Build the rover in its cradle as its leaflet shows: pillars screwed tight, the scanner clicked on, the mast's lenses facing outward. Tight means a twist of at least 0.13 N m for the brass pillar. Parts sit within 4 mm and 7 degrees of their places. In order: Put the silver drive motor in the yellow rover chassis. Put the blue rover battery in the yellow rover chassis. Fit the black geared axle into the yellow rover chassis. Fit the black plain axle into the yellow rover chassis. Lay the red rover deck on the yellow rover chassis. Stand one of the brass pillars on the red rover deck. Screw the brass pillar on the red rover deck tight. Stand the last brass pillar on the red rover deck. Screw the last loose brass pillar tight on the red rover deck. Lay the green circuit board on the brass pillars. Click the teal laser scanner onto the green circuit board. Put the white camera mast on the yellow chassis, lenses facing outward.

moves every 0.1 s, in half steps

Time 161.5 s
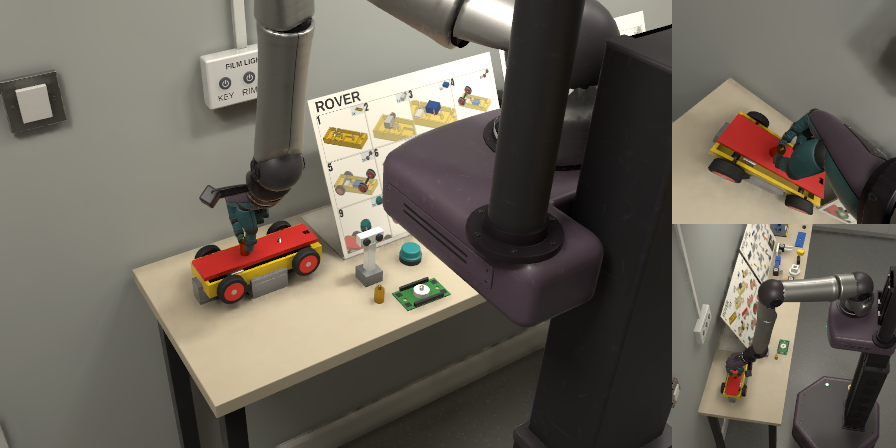C535 R454696519500600500450500586003t515534624i516561626m507544570r490540562l479539556e482558486

Rm500500497r500500497l500501498
Rm500500497r500500497l500500498
Rm500500497r500500497l500500498
hold
Rm500500497r500501498l500501498
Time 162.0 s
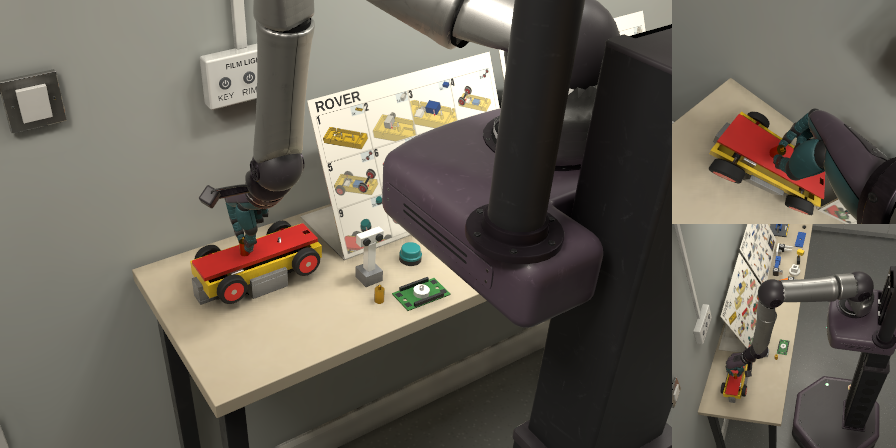C535 R454696519500600500449500586003t515534624i515561626m507544566r490540558l479540553e482558486

hold
hold
Rm500501498r500501499l500501499
hold
hold
Rr499501499
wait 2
Rt502515495i503485495m500500501r500500501l500500501
Rt500500499i500500499m500500502r500499502
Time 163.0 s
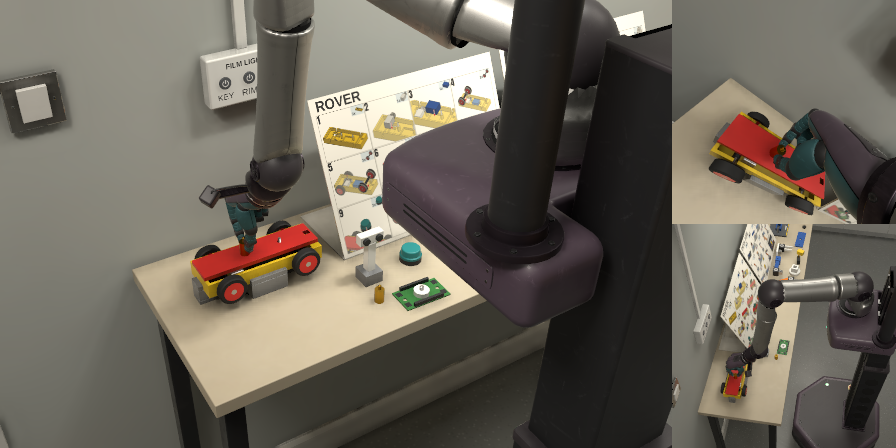C535 R454696519500600500449500586004t515534624i515561626m507545563r490542556l478542551e482558486

Rt499495500i500505500m500500503r500499503l500499502
Rt496496500i503504500l501499502
Rt491499500i508500500m500500502r500500502
Rt488504500i511496500m500500502r500500502l501500502
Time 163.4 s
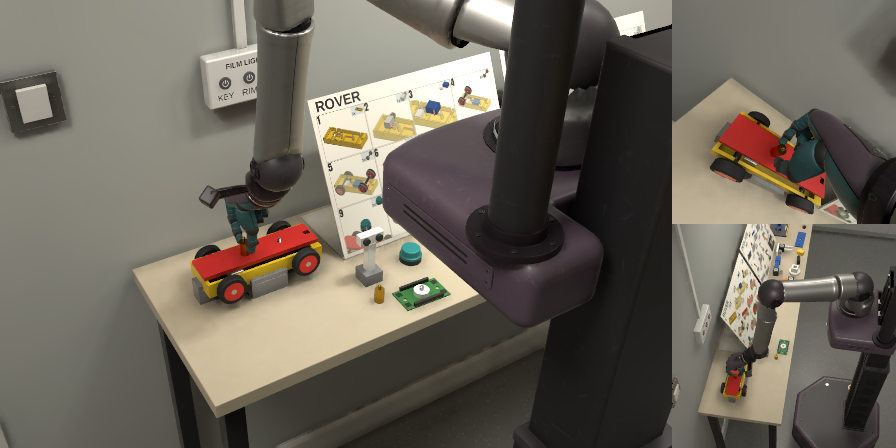C535 R454696518500600500449500586010t511531624i519565626m507545566r490541559l478541554e482558485

Rt490506500i510494500
Rt497508500i504492499
Rt507512499i497488497m500500501r500500501
Rt513516497i493483495l500500501
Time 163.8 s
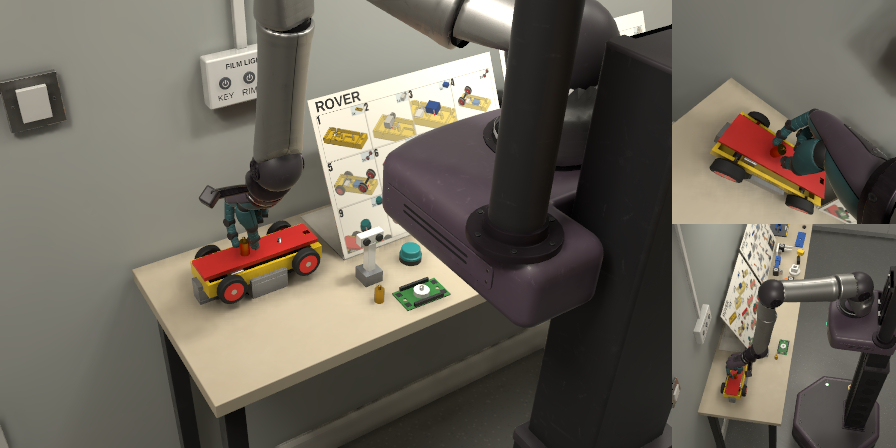C535 R454696519500600500449500586000t504539624i527558625m507545567r490541561l479541555e482558485

Rt515510498i494486496m500500501
Rr500500501
Rt514510497i495487494
Rt513512496i494486494m500500501
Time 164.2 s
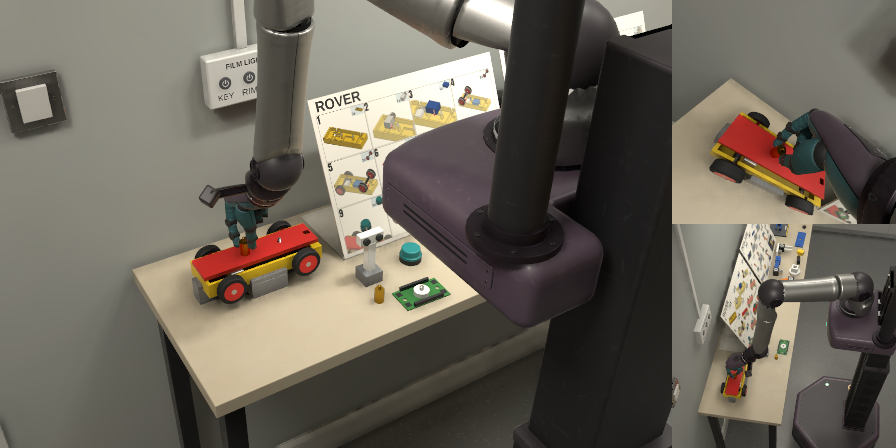C535 R454696519500600500449500586000t506539624i526558626m507545568r490541562l478541556e482558486

Rt514513495i494485493
Rt515514494
hold
Rt515516494
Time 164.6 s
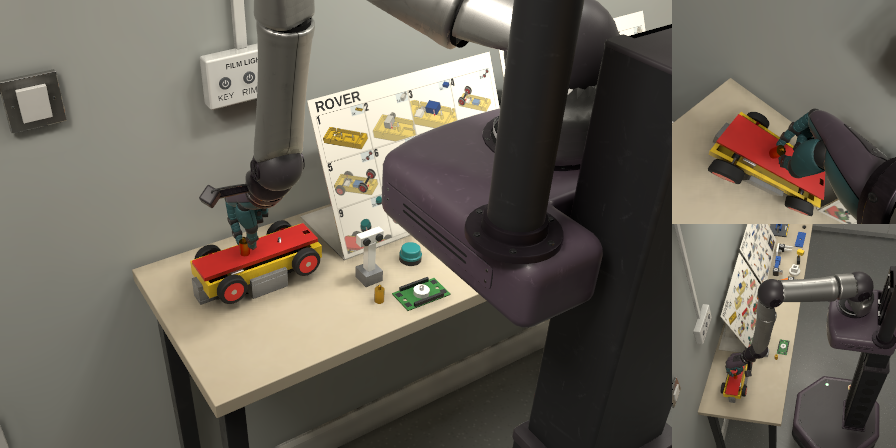C535 R454696519500600500449500586000t507538623i520560626m507545569r490541562l478541556e482558486

Ri499482493
Rt507496501i496501500
Rt507493501i497504500
Rt506491501i499506500
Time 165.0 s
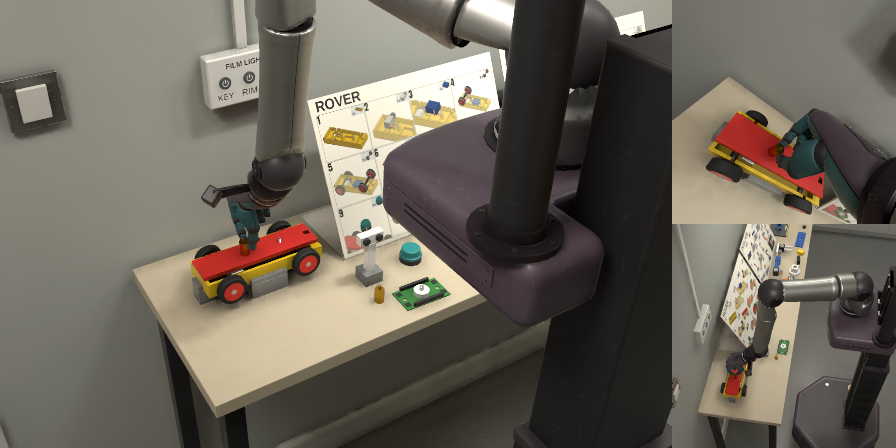C535 R455696519500600500450500586001t511537623i515561626m507545569r490541562l478541556e482558486

Rt501495500i501504499
Rt493498500i506501500
Rt488503500i511497500
Rt488506500i512494500
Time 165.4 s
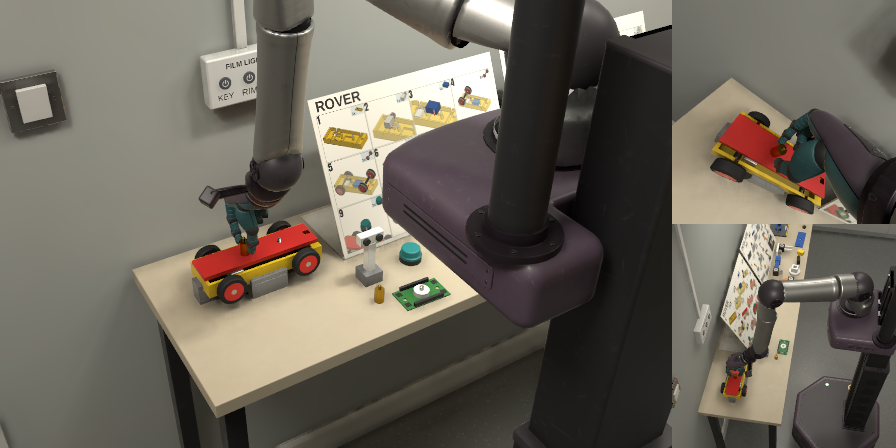C535 R454696518500600500449500586010t511530624i519566626m507545569r490541562l478541556e482558485

Rt493508500i507493500
Rt502511499i499490498
Rt510515498i494485496
Rt513516496i493482494
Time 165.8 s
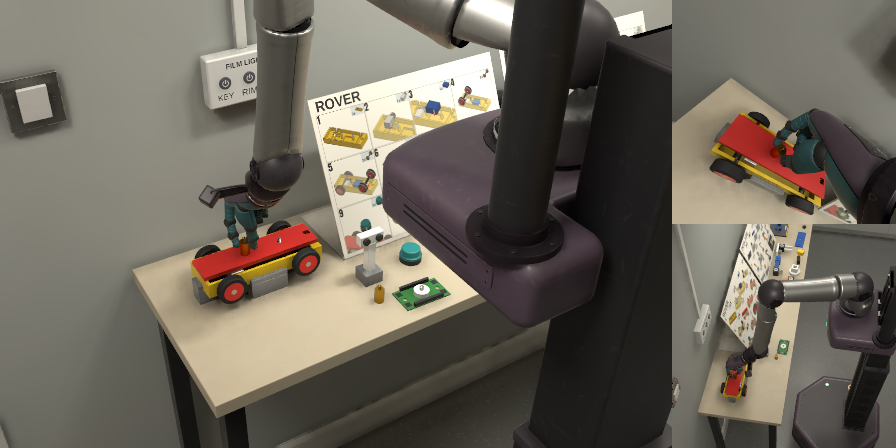C535 R454696519500600500449500586000t505540624i526558626m507545569r490541562l478541556e482558485

Rt514509498i495487496
Rt514510497i495487495
Ri495486494
Rt514512495i495485493
Rt515513495i495484493
